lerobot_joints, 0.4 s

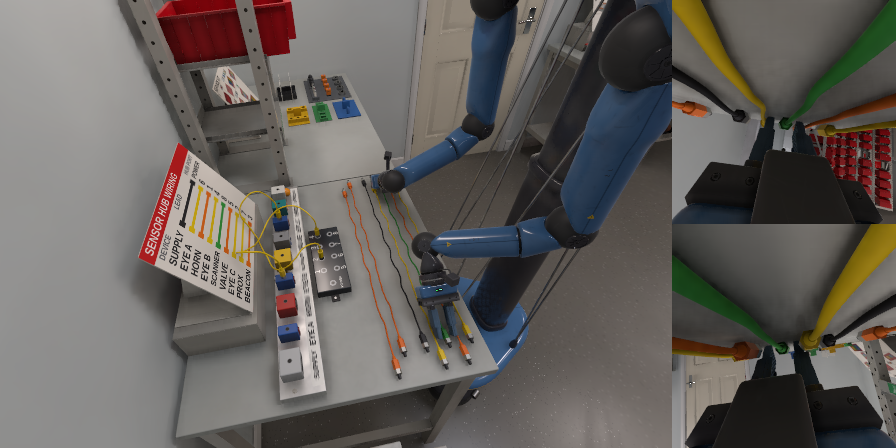R joints -11 -14 88 -54 -90 -70, 317 -352 18, 0 -82 -57, 100 0 0, 28. L joints -22 -13 87 -50 -98 -65, 314 303 19, 0 81 -58, -100 0 0, 28. Torso joints 817. Base. Camera 598 640 814, -7 -70 -71, -98 17 -7
{"right_j1.pos": -11.3, "right_j2.pos": -14.2, "right_j3.pos": 88.0, "right_j4.pos": -53.7, "right_j5.pos": -89.9, "right_j6.pos": -70.3, "right_grip.pos": 29, "left_j1.pos": -22.0, "left_j2.pos": -12.7, "left_j3.pos": 87.3, "left_j4.pos": -49.7, "left_j5.pos": -98.2, "left_j6.pos": -64.5, "left_grip.pos": 30, "t1.pos": 816.6, "forward.pos": 0.0, "left.pos": 0.0, "turn_left.pos": 0.0}

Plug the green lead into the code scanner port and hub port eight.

{"right_j1.pos": -11.3, "right_j2.pos": -14.1, "right_j3.pos": 87.6, "right_j4.pos": -53.8, "right_j5.pos": -89.7, "right_j6.pos": -70.1, "right_grip.pos": 0, "left_j1.pos": -22.0, "left_j2.pos": -12.7, "left_j3.pos": 87.1, "left_j4.pos": -49.7, "left_j5.pos": -98.1, "left_j6.pos": -64.3, "left_grip.pos": 0, "t1.pos": 816.5, "forward.pos": 0.1, "left.pos": 0.0, "turn_left.pos": 0.0}
